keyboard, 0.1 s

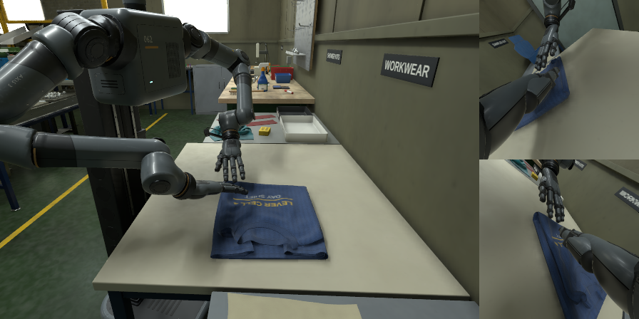R -75 430 641, 21 97 8, 69 -21 69, 28, tips 58 103 74, 33 143 96, 6 153 102, -22 144 97. L -40 439 882, 3 98 -20, -12 20 97, 27, tips 58 -103 74, 33 -140 100, 6 -153 102, -22 -144 97. Base. Camera 1268, 0 39 92, 100 1 0

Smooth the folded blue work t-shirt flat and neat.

R> d1 f1 s1 q1 x1 L> f1 s1
